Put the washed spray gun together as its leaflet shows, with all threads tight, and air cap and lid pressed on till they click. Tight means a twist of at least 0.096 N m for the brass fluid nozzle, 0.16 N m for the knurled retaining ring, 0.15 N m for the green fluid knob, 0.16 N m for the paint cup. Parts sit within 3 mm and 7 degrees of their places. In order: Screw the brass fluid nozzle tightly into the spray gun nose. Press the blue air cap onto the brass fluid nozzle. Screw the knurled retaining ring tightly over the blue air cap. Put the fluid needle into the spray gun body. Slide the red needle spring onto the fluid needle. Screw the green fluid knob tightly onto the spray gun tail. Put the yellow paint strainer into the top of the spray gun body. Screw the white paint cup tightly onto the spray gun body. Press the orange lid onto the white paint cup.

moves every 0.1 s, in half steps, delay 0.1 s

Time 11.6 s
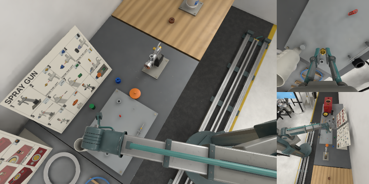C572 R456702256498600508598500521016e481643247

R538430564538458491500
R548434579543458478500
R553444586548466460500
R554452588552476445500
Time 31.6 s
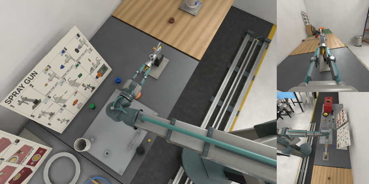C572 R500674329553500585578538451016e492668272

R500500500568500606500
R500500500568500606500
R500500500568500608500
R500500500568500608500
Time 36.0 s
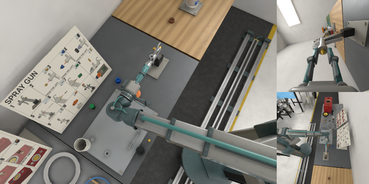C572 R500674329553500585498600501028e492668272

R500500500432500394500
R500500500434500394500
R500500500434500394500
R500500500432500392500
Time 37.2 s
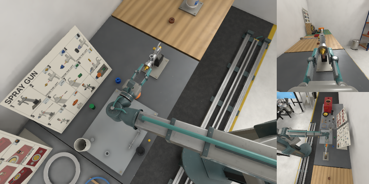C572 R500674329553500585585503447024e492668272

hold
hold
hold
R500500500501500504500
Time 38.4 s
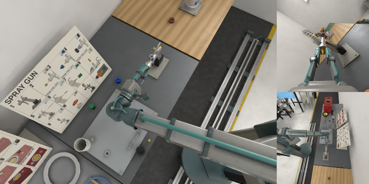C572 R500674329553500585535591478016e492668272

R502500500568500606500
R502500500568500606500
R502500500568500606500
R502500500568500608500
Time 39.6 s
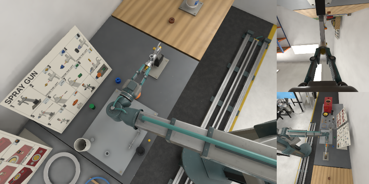C572 R500674329553500585416484552016e493668272

R500500500530500547500
R500500500521500535500
R500500500513500522500
hold
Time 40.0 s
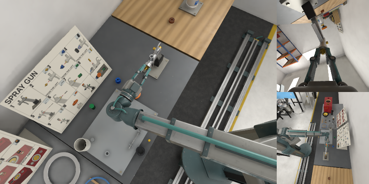C572 R500674329553500585423458548016e493668272

hold
hold
R500500500502500500514
R500500500502500500512
hold
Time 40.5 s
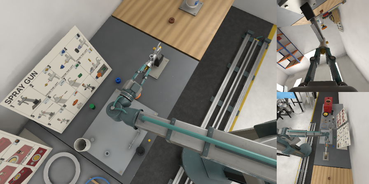C572 R500674329553500585424456547016e493668272

hold
hold
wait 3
R497500495
R493502489498502502500
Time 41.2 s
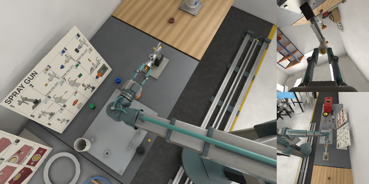C572 R500674329553499585424456547028e492668272

R485502478491502505500
R478504473483504510505
R467510473469508518500
R459518478456512526500
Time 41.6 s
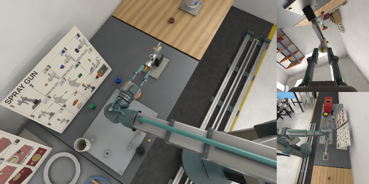C572 R497675325554507584426456551028e489664269

R447526489443514534500
R439534500436516542500
R434538511433514547503
R431542519432512551505
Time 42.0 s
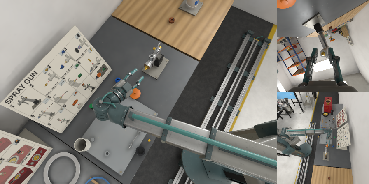C572 R488679323555544570440463571034e479649277

R430546523435508558500
R432548525439508562500
R434550527443510565500
R436554527443512563503
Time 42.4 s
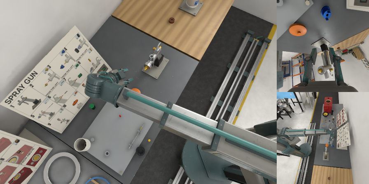C572 R476687327537583543455476586038e478638294

R444556527446514557500
R453554522449516549500
R468546516459514537500
R479536509470510526500
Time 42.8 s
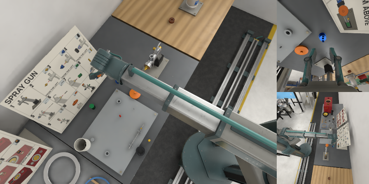C572 R466697332507599508469494595041e483640313

R489524505482506516500
R496516501
R500508500
hold
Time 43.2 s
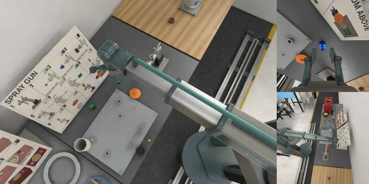C572 R465701332500600500472500596041e485642318

hold
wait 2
R500506498
R500512498500498500500
R500522498
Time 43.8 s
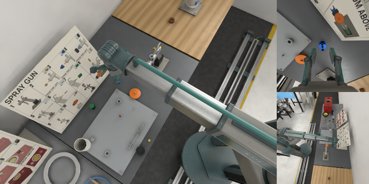C572 R465702332500600500472500596041e485643318

R500530498500496500500
R500536498
R500536500
R500532500
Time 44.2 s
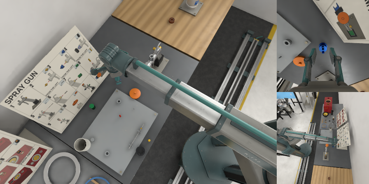C572 R465707332500600500470500595041e485648317

R500526500
R500516500
hold
R500504500
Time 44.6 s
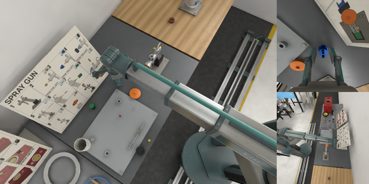C572 R465711332500600500470500595041e485651317

R500502500498500500460
hold
hold
hold
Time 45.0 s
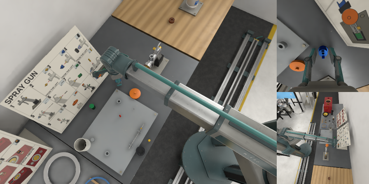C572 R465711332500600500470501595031e485651318

hold
hold
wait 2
R500494500
R500486500502498500500
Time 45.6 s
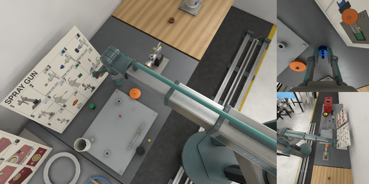C572 R465711332500600499470501595026e485651318

R502476500505490497500
R502468498507482493500
R505462497512468486500
R509460495517454480500
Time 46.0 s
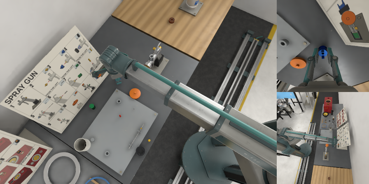C572 R465707332503600502464499593026e484647316

R513460492521440477500
R518462488522432473500
R523460483521428469500
R527460482519428464500
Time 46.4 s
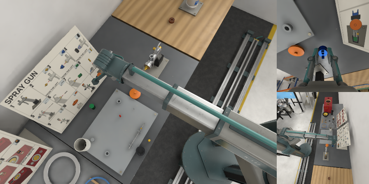C572 R468700330513598517433496574026e481642306

R531460478516430456500
R534460476515436450500
R534462476514444441500
R536462477515450435500
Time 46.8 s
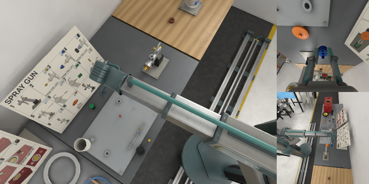C572 R473693327527590535409511541026e479640293

R538464477516454431500
R538462475516456430500
R540460475514456427500
R540460477512456427500
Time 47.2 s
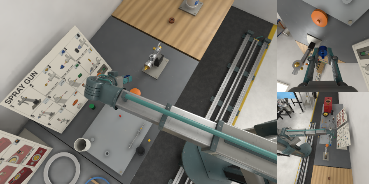C572 R480686322547570554413546518026e476645281

R541462477508458426500
R541464481508460426500
R541466483507462424500
R538470489507464424500
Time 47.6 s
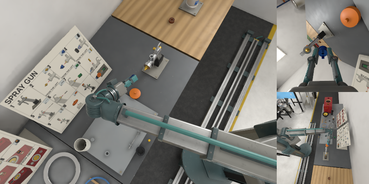C572 R487680319556543570438579501026e479653270

R533474495507470424500
R530478502508474426500
R525484508507482436500
R519488511507486448500
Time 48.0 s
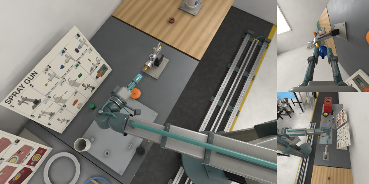C572 R493675318555514582479598497026e485663264

R512494512505492466500
R509496511503496480500
R505500507501498490500
R503500505
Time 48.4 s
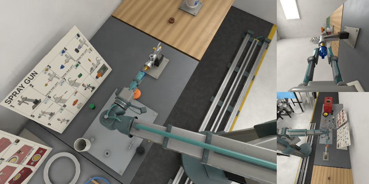C572 R495674320553501585499600499026e488667264

hold
hold
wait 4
R502500502
R503500506502500502500
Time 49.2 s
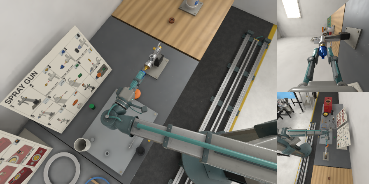C572 R495674320553500585500600500026e488668265

R507500509
R507500511
R507500511
R506500513
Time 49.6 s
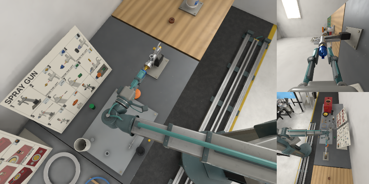C572 R496674322553500585499600500026e489668266

R507500511
R509500511
R509500511
R509500511
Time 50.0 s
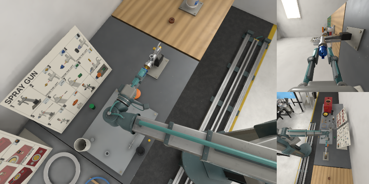C572 R498674324553500585499600500026e490668268

R506500513
R506500513
R506500513
R509500511
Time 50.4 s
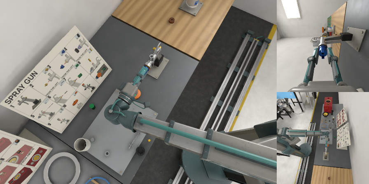C572 R499674326553500585499600500026e491668270

R509500511
R507500511
R508500513
R510500516
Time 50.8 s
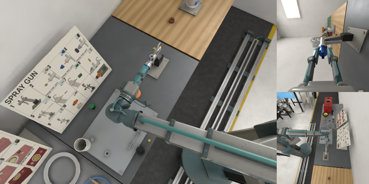C572 R499674327552500585499600501026e492668271

hold
R510500516
hold
hold
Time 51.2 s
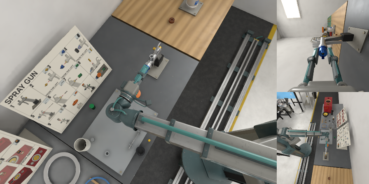C572 R500674328552500585499600501026e493668271

hold
hold
R503500505
R500500500
R498498498
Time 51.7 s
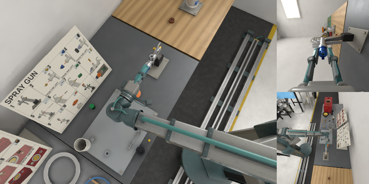C572 R500674328552500585499600501026e492668271

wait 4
R500500500
R502500502500500500515
hold
hold
hold
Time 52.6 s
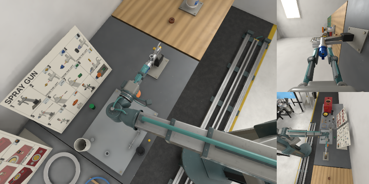C572 R500674328552500585499600501030e493668271

hold
R500500500
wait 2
R497500495
R491498489498500500500
R485496478492500497500
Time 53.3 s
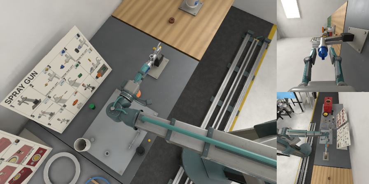C572 R499674328552500585499600500041e492667271

R482494467483500492505
R481492461468498485500
R483488461452496479504
R487486462437492473500
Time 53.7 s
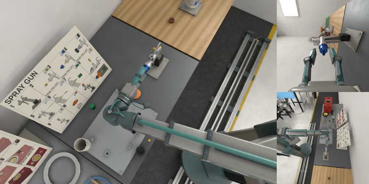C572 R497673322552508585505599488046e490661266

R493488463427488470500
R501494466424484469500
R507500467421478473503
R510508469423472475500
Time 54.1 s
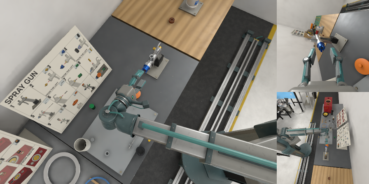C572 R496671316550534580524583449045e491647263

R516512470424466479504
R520518472426460484500
R522524475429454490500
R524530475432448497500
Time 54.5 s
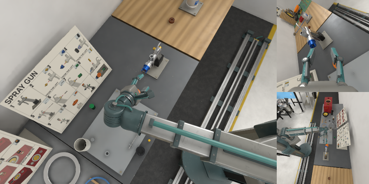C572 R499674310539566565549545425049e500636265

R525532477435444503503
R525538477438440508500
R527542480444436510500
R527548482452430511500
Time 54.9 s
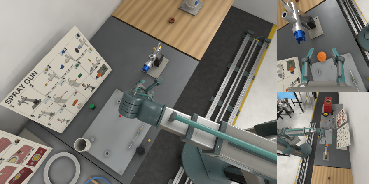C572 R503681307517588545573519435052e516631270

R526550485460426515503
R522552487467424518500
R517548490473428520500
R511542491481438522500
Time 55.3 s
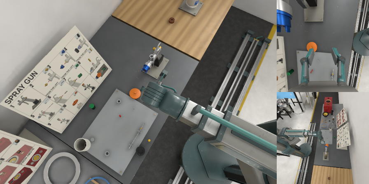C572 R507689304495596529592515464055e533634276

R507532495487452520500
R502520498494470515500
R502512500497482508504
hold
